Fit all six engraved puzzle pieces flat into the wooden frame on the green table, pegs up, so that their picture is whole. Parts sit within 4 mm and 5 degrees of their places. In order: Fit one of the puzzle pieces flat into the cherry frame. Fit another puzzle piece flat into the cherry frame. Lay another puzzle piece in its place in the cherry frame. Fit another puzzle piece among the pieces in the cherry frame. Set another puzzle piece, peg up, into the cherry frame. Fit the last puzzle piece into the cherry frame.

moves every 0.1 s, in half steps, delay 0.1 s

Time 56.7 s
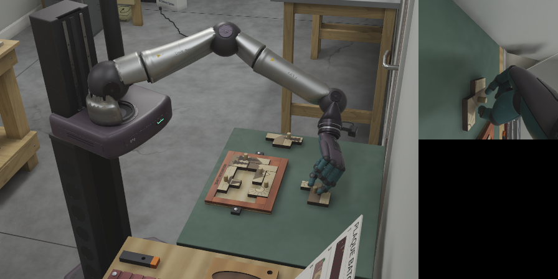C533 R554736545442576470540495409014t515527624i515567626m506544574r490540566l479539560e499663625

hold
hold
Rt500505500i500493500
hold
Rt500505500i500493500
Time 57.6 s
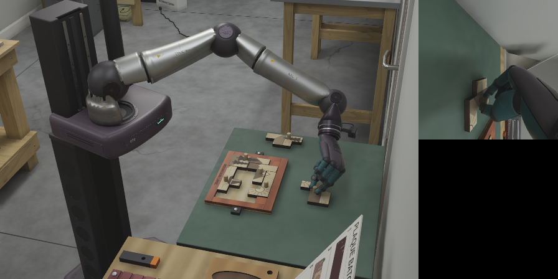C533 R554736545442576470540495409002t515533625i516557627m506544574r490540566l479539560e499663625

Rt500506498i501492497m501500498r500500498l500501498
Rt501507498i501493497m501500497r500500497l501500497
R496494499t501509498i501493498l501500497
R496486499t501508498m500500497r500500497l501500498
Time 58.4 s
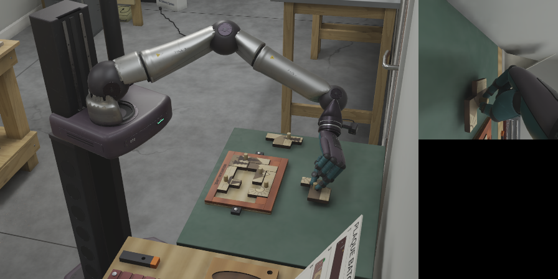C533 R554732545442576470540495409001t515534624i516556626m507544568r490541560l479539555e498660626

R498482499
hold
hold
R496496499
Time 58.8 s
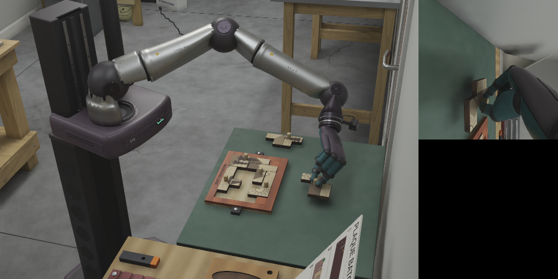C533 R554730545442576470540495409001t515534624i516556626m507544567r490541560l479540554e498659626

hold
R496496501500498500500
R495488502500494500500
R492478504500490500500
R488464504500482500500
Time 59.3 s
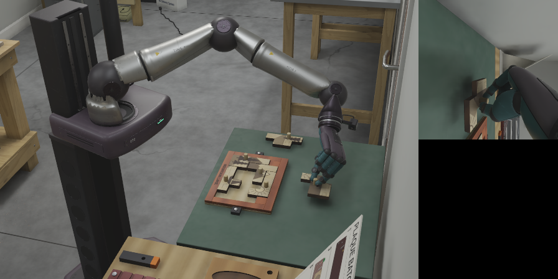C533 R554729545443576469542495409001t515534624i516556626m507544567r490541560l479540554e497657627

R482460509500472500500
R477468511500464500500
R472482514498458499500
R470494513500454500500
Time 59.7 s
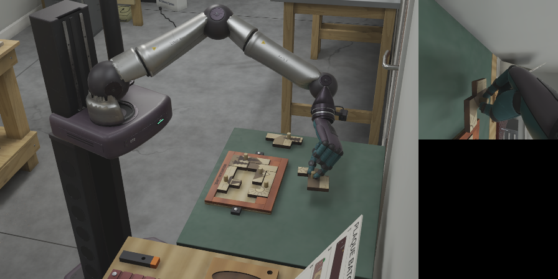C533 R552724547449576460557495418001t515534624i516556626m507544567r490541560l479540554e491648635

R470498513500452500500
R470498513501452498500
R470498513501452498500
R470498513501452498500
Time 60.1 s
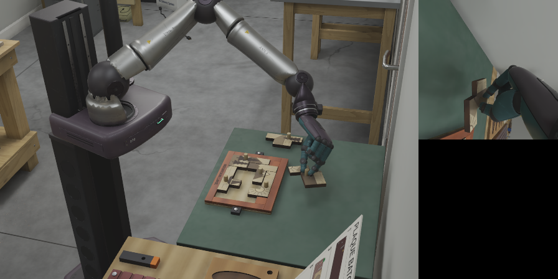C533 R548723548462576447578495437001t515534624i516556626m507544567r490541560l479540554e483640642

R468498512500452500500
R468498512500454500500
R468498512500454500500
R469500510501454498500
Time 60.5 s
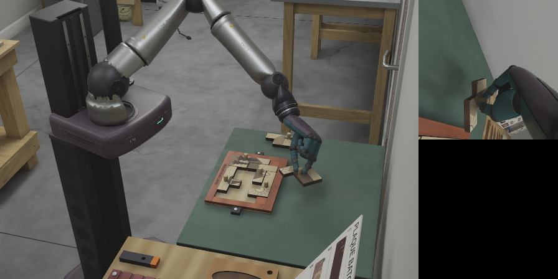C533 R543723550479576438592495462001t515534624i516556626m507544567r490541560l479540554e477634645

R469498510501452498500
R470500509500452500500
R470498509500452500500
R470500509500454500500
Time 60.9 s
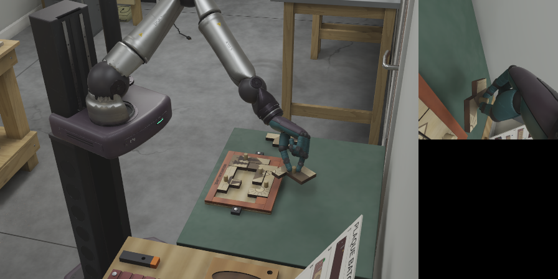C533 R539723552500576435600495493001t515534624i516556626m507544567r490541560l479540554e474631646

R468500508501454498500
R468498508501454498500
R468498506503452499500
R470498507502452501500
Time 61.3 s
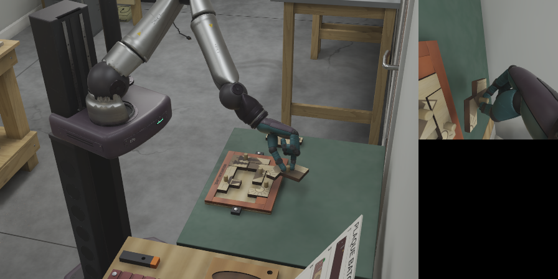C533 R534723554518576437598494521001t515534624i516556626m507544567r490541560l479540554e475628642

R468500506502452501500
R468500506500452500500
R468500506501452498500
R471498505502452501500
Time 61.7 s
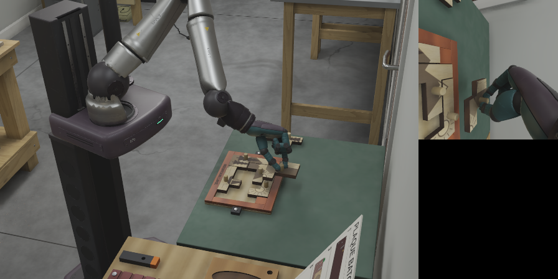C533 R530723555536575445587494548001t515534624i516556626m507544567r490541560l479540554e478626633

R471498505502454501500
R472498503502454501500
R472500503502452501500
R472500503502452501500e530516443
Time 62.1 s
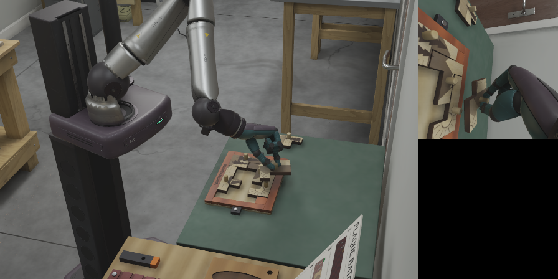C533 R526723557548576455573494568001t515534624i516556626m507544567r490541560l479540554e482626623

R472500503502452501500e529518446
R472500501500452500500e526520448
R472500501500452500500e524520447
R472498501500452500500e521522450
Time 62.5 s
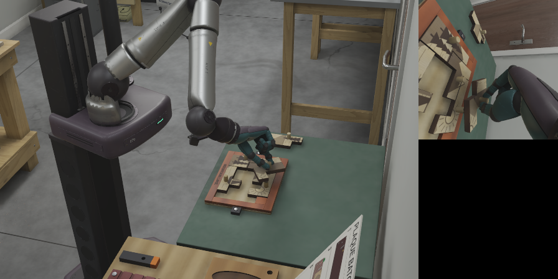C533 R522723558558576471550494586001t515534624i516556626m507544567r490541560l479540554e486629614

R472498501502452501500
R474500502502454501500e515514450
R474500502502454501500e502496439
R474500502500454500500e489480433
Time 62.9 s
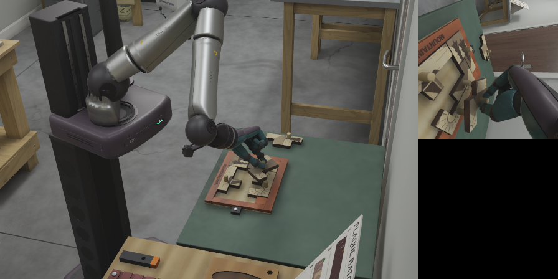C533 R518723560564576491521494598001t515534624i516556626m507544567r490541560l479540554e489631606

R474498502500452500500e480472430
R476498502500452500500e480478436
R476498502502452501500e482484443
R476498502502452501500e485490451
